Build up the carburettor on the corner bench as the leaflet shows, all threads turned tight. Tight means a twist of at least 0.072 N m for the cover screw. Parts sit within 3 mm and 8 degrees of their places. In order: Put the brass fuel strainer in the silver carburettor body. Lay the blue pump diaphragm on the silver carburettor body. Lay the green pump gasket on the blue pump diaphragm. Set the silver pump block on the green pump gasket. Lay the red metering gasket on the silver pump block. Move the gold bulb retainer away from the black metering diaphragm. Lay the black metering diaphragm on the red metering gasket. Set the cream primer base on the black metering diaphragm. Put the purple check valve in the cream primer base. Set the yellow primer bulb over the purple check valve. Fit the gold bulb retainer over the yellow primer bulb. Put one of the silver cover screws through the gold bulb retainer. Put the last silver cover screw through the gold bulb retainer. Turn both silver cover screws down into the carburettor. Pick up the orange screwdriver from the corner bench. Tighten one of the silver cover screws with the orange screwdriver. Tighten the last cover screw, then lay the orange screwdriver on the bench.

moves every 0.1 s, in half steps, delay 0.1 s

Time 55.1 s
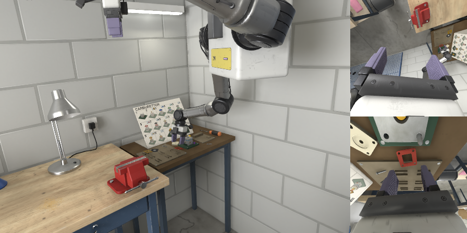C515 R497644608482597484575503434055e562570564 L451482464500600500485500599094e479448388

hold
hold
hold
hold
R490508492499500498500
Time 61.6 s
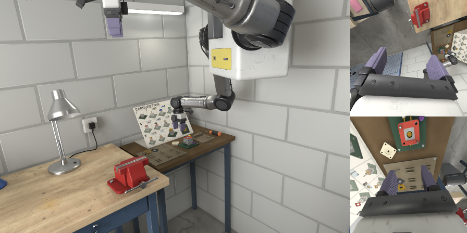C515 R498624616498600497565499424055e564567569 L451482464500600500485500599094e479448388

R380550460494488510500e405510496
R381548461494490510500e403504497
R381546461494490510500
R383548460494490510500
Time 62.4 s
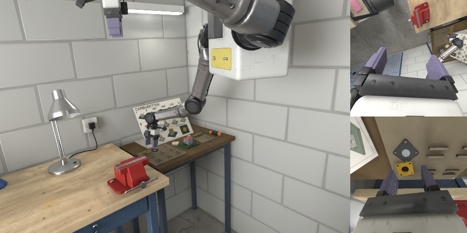C515 R452643601486598489575503434055e523568566 L451482464500600500485500599094e479448388

R489504497
hold
hold
R502512503
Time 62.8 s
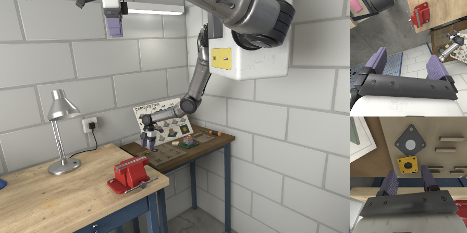C515 R448644600485598487576503435055e519567566 L451482464500600500485500599094e479448388

R504524507501502497500
R503526505
R500522500
R498520497
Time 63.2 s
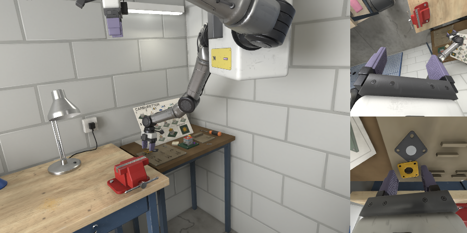C515 R448648601486598488576502435055e516566566 L451482464500600500485500599094e479448388

R498518497
R497510499
R500506500
hold
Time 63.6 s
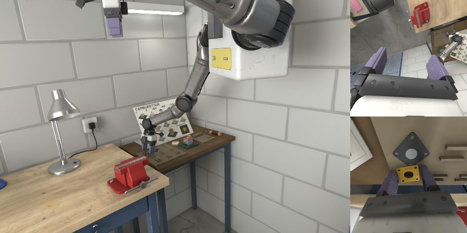C515 R448651600486598488576502435055e513564566 L451482464500600500485500599094e479448388

R500500500500500500485
hold
R500500500
hold
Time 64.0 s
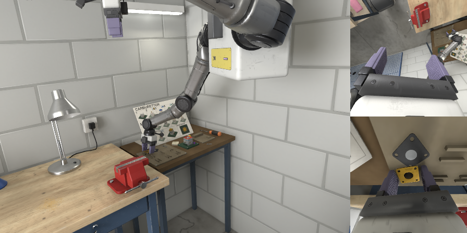C515 R448652600486598488576502435055e513564566 L451482464500600500485500599094e479448388

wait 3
R500500500500500500492
hold
hold
R504478502
R515458502502502499500
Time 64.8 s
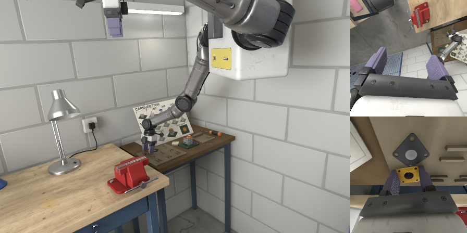C515 R448651600486598488576502435046e513564566 L451482464500600500485500599094e479448388

R556468508506508494500
R598492511507514489500
R623508515510518485500
R622510518510518485500
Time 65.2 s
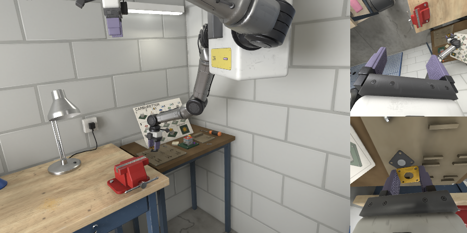C515 R461646602491599493571501430046e527569565 L451482464500600500485500599094e479448388

R607508515511516487500
R589508512508514490500
R556510508505508492500
R528514504502504496500
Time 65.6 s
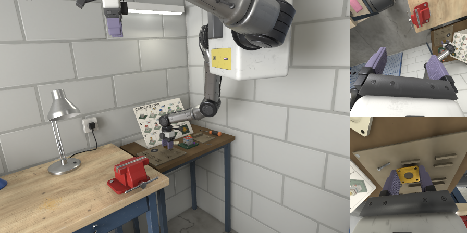C515 R482648605498600500563501422046e545572563 L451482464500600500485500599094e479448388

R507516503
R502518499500500500510
R500512500500500500507
hold
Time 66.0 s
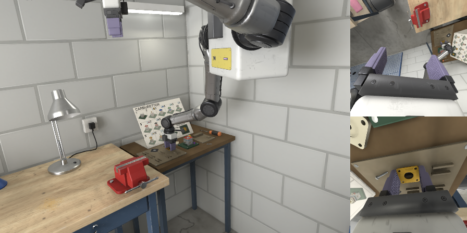C515 R484651605499600500563501422046e546572562 L451482464500600500485500599094e479448388

hold
hold
hold
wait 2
R500472500e516496507
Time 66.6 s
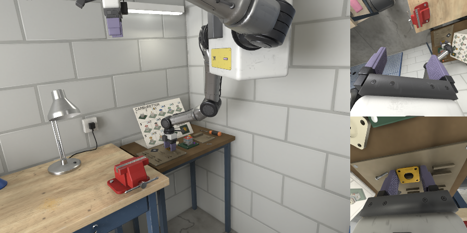C515 R484651605499600500562501422053e545572562 L451482464500600500485500599094e479448388

R493448500500494500503e522494513
R463452504500466500500
R426476505500436500500
R399496507500416500500
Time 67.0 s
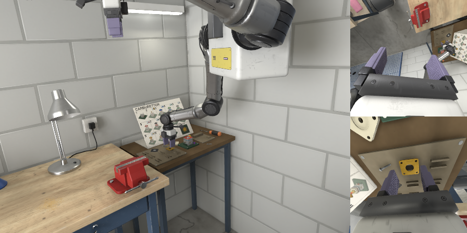C515 R482644605500600500569501428053e547571565 L452482464500600500485500599094e479448388

R397508508500412500500
R417512505500428500500
R442508504500450500500
R473504502500474500500
